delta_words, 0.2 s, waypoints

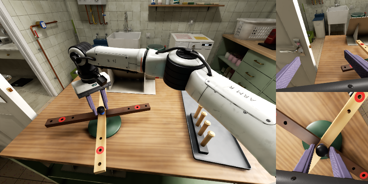R -174 383 345, 0 100 0, -78 0 -63, 43. L -492 170 159, -11 42 90, 99 0 13, 128. Base. Camera 501, 0 63 78, 100 0 0

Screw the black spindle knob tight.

R away 1 ccw 1 close 40 L right 1 tipaway 0 B500500500
